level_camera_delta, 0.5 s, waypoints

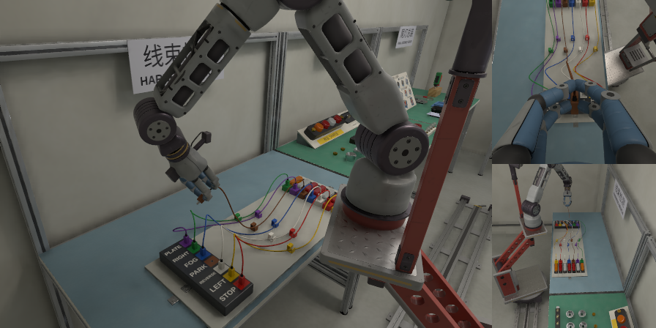R -88 430 719, 36 85 38, 73 -1 -68, 0, tips 19 -3 145, 18 6 147, -18 12 145, -18 -11 145. Base. Camera 1527, 1 44 90, 100 -3 0

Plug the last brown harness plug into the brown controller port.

R496515503500501500501t500540465i500446440m500448452r500552451 B500500500
